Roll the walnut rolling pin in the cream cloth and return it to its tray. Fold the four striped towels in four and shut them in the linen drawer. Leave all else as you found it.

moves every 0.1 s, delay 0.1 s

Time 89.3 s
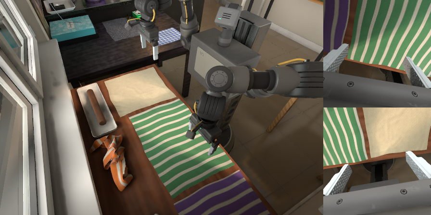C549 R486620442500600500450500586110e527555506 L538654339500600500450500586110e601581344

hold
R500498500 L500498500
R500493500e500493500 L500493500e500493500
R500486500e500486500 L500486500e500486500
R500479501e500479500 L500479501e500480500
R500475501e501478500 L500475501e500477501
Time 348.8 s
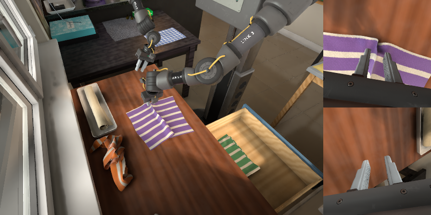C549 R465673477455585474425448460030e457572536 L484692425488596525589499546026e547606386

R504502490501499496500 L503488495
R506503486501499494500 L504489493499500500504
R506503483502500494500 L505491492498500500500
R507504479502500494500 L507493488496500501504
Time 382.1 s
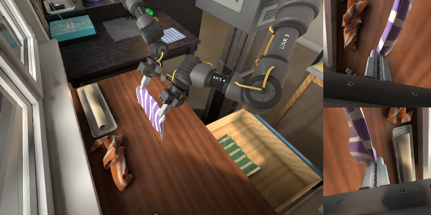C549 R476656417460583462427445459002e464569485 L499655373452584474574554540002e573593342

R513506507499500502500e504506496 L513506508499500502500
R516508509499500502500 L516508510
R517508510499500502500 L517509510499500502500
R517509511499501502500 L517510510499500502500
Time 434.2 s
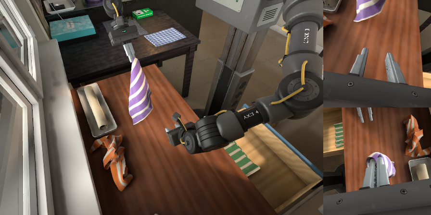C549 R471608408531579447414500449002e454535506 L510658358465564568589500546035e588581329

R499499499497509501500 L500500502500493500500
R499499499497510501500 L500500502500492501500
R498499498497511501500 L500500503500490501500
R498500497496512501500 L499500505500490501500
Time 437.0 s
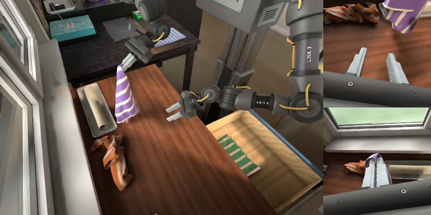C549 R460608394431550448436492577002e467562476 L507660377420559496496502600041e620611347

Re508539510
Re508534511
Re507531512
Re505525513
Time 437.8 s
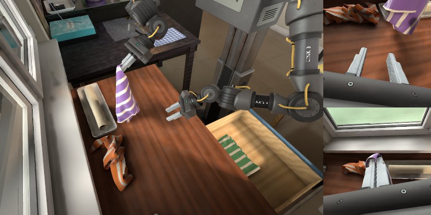C549 R459608394431551449437492577002e473586484 L506660377419559496496502600041e620612348

R497500495496514502500 L499501507501488501500
R497500496496514502500 L499500505500489501500
R497500497496513501500 L499500506500489500500
R497500498496512501500 L499500505500490500500
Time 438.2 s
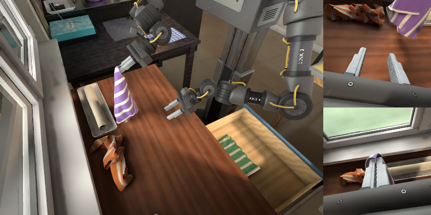C549 R458608392420546461454495589002e478588478 L506660380420558483479500598044e619619358

R498499498497511502500 L499501504500491501500
R499499498497510502500 L500500502499491501500
R500499498497509501500 L500500502499492501500
R500500500498506501500 L500500501500494500500
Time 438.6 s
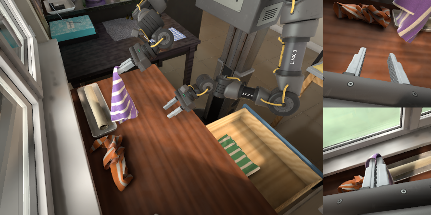C549 R457608391414543472469499595002e482588472 L505660381423558473467500594044e617625367

hold
hold
hold
hold
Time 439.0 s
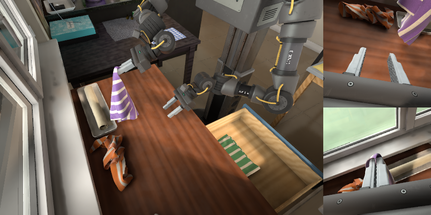C549 R457608391412542476473500596002e483588471 L505660381424558469462500592044e615627371

hold
L500500501
hold
hold
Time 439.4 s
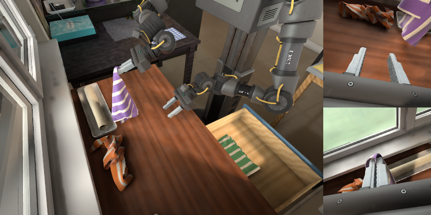C549 R457608391412542476473500596002e483588471 L505660381424558469462500592044e615627371

hold
hold
hold
hold
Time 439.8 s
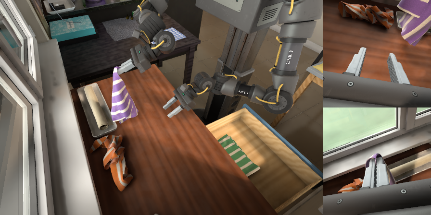C549 R457608391412542476473500596002e483588471 L505660382424558469462500592044e615627371

hold
hold
hold
hold
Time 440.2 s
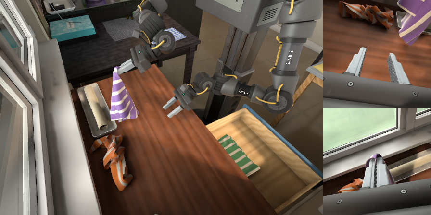C549 R457608391412542476473500596002e483588471 L505660382424558469462500592044e615627371

hold
hold
hold
hold
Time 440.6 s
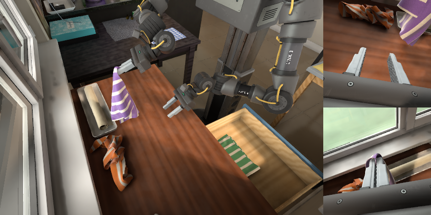C549 R457608391412542476473500596002e483588471 L505660382424558469462500592044e615627371

hold
hold
hold
hold
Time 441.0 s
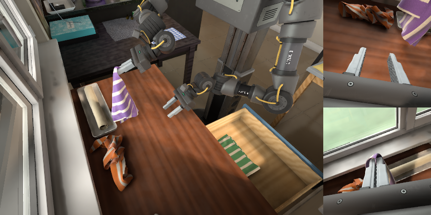C549 R457608391412542476473500596002e483588471 L505660382424558469462500592044e615627371

hold
hold
hold
hold
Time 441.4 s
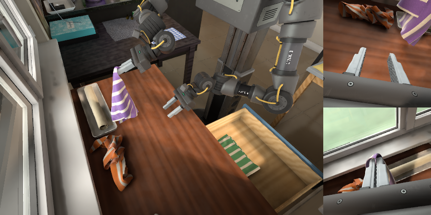C549 R457608391412542476473500596002e483588471 L505660382424558469462500592044e615627371

hold
hold
hold
hold
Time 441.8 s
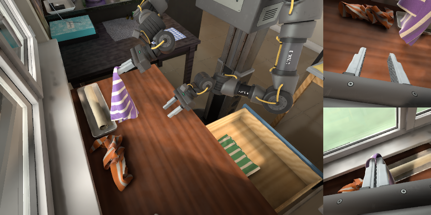C549 R457608391412542476473500596002e483588471 L505660382424558469462500592044e615627371

R500500500503499501500
R500500500506498501500
R500499500509496502500
R500499500510495503500
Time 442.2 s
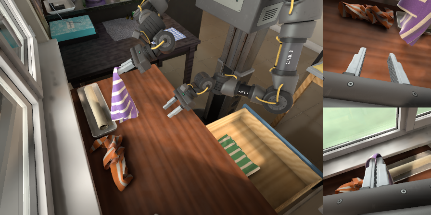C549 R457608391412542476472496596002e483588471 L505660382424558469462500592044e615627371

R500499500511495503500
R500499500512495503500
R500499500513494503500
R500499500514494504500
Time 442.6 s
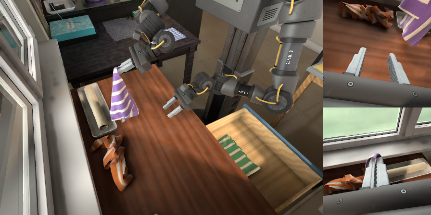C549 R457607391412542476465478591002e484588470 L505660382424558469462500592044e615627371

R500499500514493504500
R501498500515493504500
R500498501516493504500e499501501
R500498501516493505500
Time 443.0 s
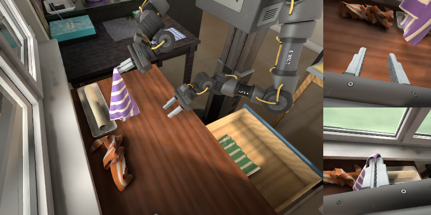C549 R457607391413542476459461583002e485588469 L505660382424558469462500592044e615627371

R499499501516492505500
R500498500516491504500
R500498500517492504500e501501500
R501498500517492505500
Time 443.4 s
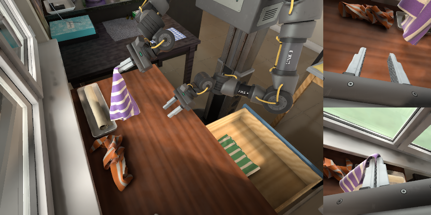C549 R457606391413542476453440564002e485588469 L505660382424558469462500592044e615627371

R500498500517492505500
R500498500517492505500e500500500
R500498500517492504500
R500498501517492505500e499500502
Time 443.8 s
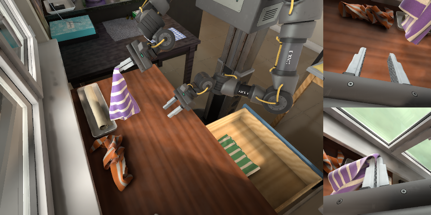C549 R457606391412542476452423542002e485588469 L505660382424558469462500592044e615627371

R500498500516492504500
R500499501516492505500
R501499500515493504500e499500501
R501499500515493504500
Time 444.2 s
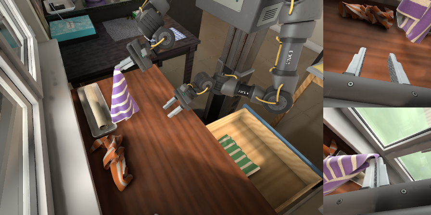C549 R457605391412542476453413518002e485589469 L505660382424558469462500592044e615627371

R500498500515493504500
R500498500514493504500
R500498500513494504500e499500501
R500499500512494503500
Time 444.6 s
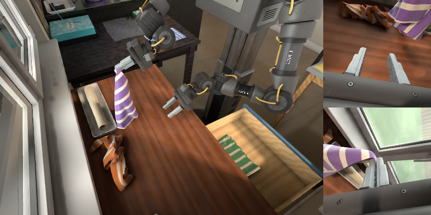C549 R457605391412542476457410498002e486589469 L505660382424558469462500592044e615627371

R499499501511495503500e497499503
R500499501511495503500
R500499500510495503500
R501500500508496502500
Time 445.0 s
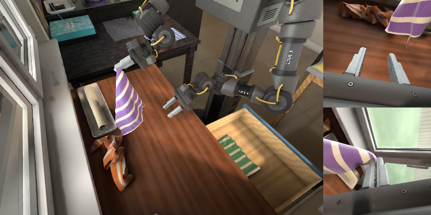C549 R457604391412542476462410479002e485588469 L505660382424558469462500592044e615627371

R500500500505498501500
hold
hold
hold
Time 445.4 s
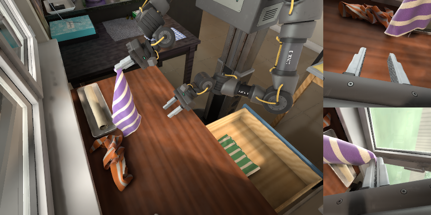C549 R457604391413542477464411472002e486589469 L505660381424558469462500592044e615627371

hold
hold
hold
hold
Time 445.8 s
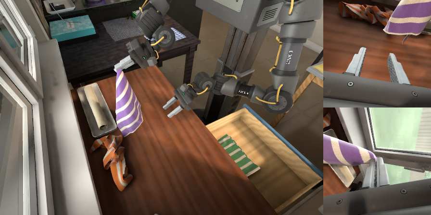C549 R457604391413542477464411473002e486589469 L505660382424558469462500592044e615627371

hold
hold
hold
hold
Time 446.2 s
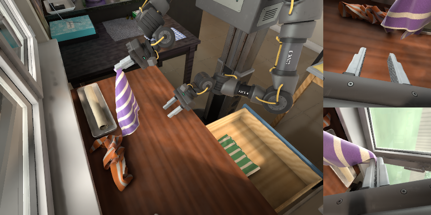C549 R457604391413542477464411473002e485589469 L505660382424558469462500592044e615627371

hold
hold
hold
hold
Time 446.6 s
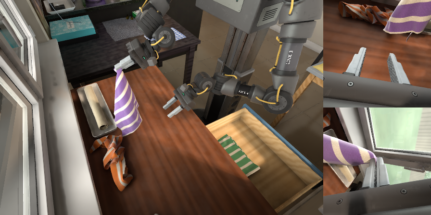C549 R457604391413542477464411473002e485589469 L505660382424558469462500592044e615627371

hold
hold
hold
hold
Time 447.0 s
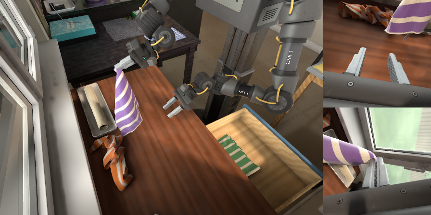C549 R457604391413542477464411473002e485589469 L505660382424558469462500592044e615627371

hold
hold
hold
hold
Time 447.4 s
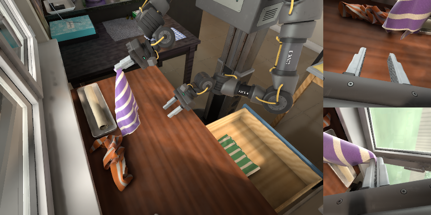C549 R457604391413542477464411473002e485589469 L505660382424558469462500592044e615627371

hold
hold
hold
hold
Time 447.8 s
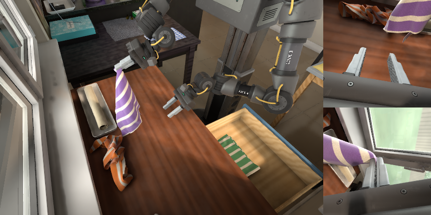C549 R457604391413542477464411473002e485589469 L505660382424558469462500592044e615627371

hold
hold
hold
hold
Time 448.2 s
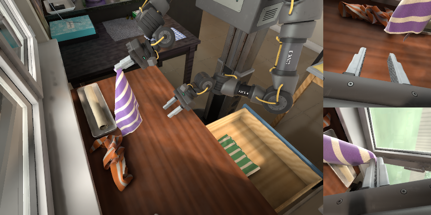C549 R457604391413542477464411473002e485589469 L505660382424558469462500592044e615627371

hold
hold
hold
hold
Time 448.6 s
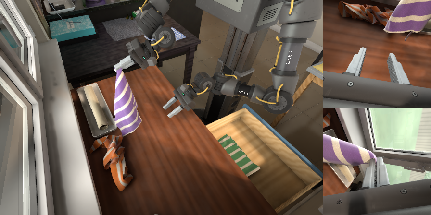C549 R457604391413542477464411473002e485589469 L505660382424558469462500592044e615627371

hold
hold
hold
hold
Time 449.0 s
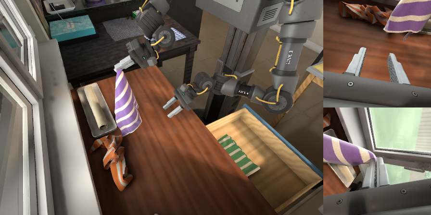C549 R457604391413542477464411473002e485589469 L505660382424558469462500592044e615627371

hold
hold
hold
hold
L498500500500503501500
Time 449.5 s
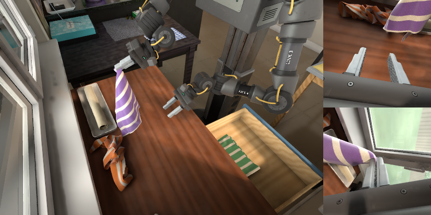C549 R457604391413542477464411473002e485589469 L505660382424558469462500592044e615627371

L496501501500506502500
L494503502500508502500
L491505503500510502500
L488506504500511502500
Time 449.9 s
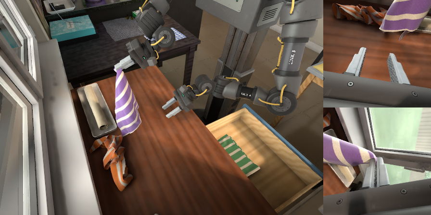C549 R457604391413542477464411473002e485589469 L503661382421556475470500595044e616625367

L486507505500512503500
L483507507500513503500
L482508507500514503497e487490484
L481509507500514503500
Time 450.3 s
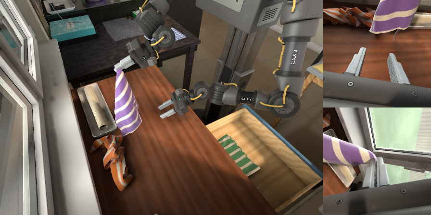C549 R457604391413542477464411473002e485589469 L497664384416552488486499599044e614622362

L481510507500514503500
L482510506501514503500
L482508506500514502500
L483508506500514502500
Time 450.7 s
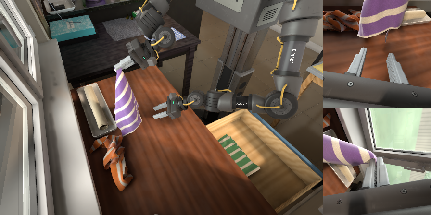C549 R457604391413542477464411473002e486589469 L490668387413549505505499600041e608619358

L484507507500513503500
L487507505500511503500
L489505504500510502500
L492503503500509502500
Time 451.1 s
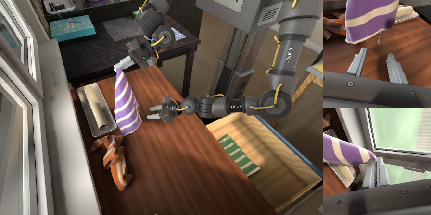C549 R457604391413542477464411473002e486589469 L484671389413545519522500598041e601617356

L495501502500508502500
L498501501500505501500
hold
hold
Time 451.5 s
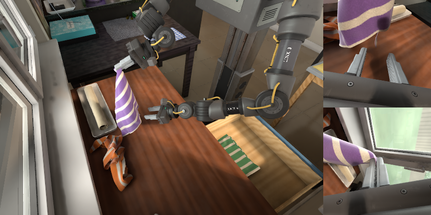C549 R457604391413542477464411473002e486589469 L482672390414544527530500595041e597616355

hold
L498501501
L495502502
L492504503
L490505504
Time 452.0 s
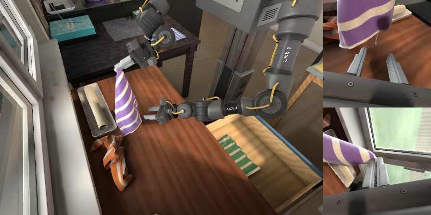C549 R457604391412542477464411473002e485589469 L480672390414544527531500595041e596616355

L487505505
L486505505
L487505504
L489504504500500499497
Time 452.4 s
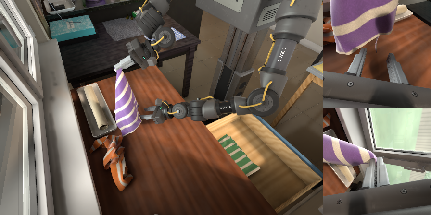C549 R457604391413542477464411473002e485589469 L475675392414544528531500595041e591617358

L490502504
L490502504500500500495
L490502503
L490501503
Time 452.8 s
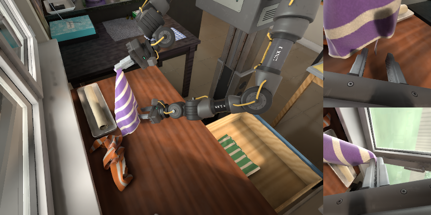C549 R457604391413542477464411473002e486589469 L471676393415544528531500595036e587618361

L491500503
L493501503500500500496
L495501502
L497501501
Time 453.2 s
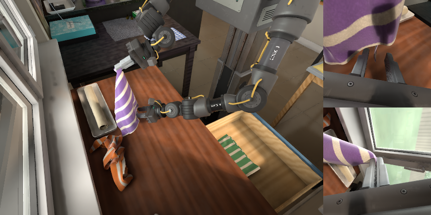C549 R457604391413542477464411473002e486589469 L468676395414544528531500595032e583618363

hold
hold
L500499500500499500489
hold
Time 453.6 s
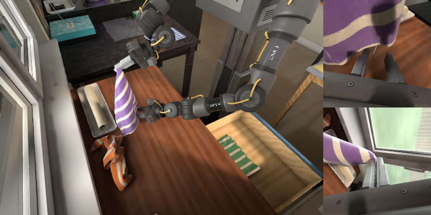C549 R457604391413542477464411473002e485589469 L467676395414544528531500595025e582618364

L500500500
hold
L500500500500500500489
hold
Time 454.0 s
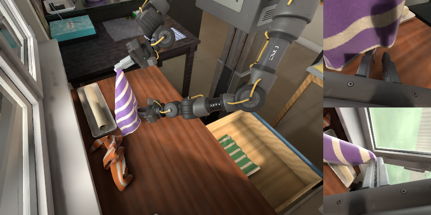C549 R457604391413542477464411473002e485589469 L467676395414544527530500595014e582618364

hold
hold
L500500501500501500490
hold
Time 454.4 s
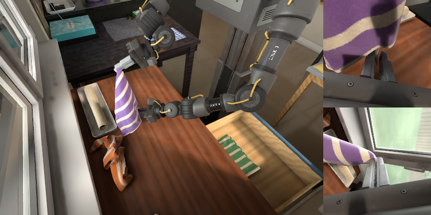C549 R457604391413542477464411473002e485589469 L467676395414544527530500595010e582618364

L500500500500500500500
hold
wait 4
L502499501500499499500
L505498503500498498500
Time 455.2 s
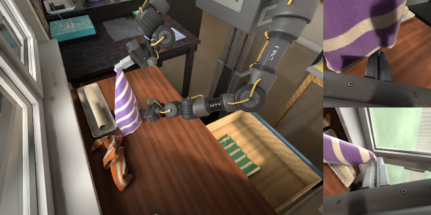C549 R457604391413542477464411473002e485589469 L467676395414544527530500595002e582618364

R500500501 L509497505499497498500
L512497507499497498500e511502497
R499500502 L515495509499496498500e514503496
L517494510500496498500e516504497
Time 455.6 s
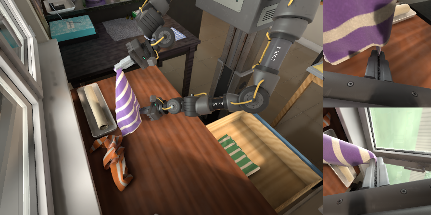C549 R457604391413542477464411473002e485589469 L471675397415547523526500596002e585619363

R498500502 L520494511500495498500e518505499
R498500502 L521493511499495498500e519505500
R498500502 L521492513499495497500
R499500502 L520492512499495497500
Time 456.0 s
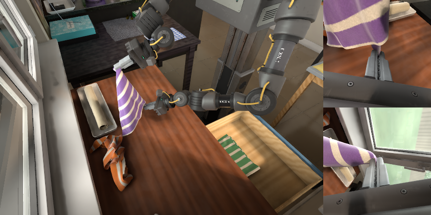C549 R456604392412542477464411473002e485589470 L479673401415550517520500598002e592620362

R498500502 L519492511500495497500
R498501503 L519492510500496497500
R498501503 L518491509499496497500
R498501502 L518489509499496497500
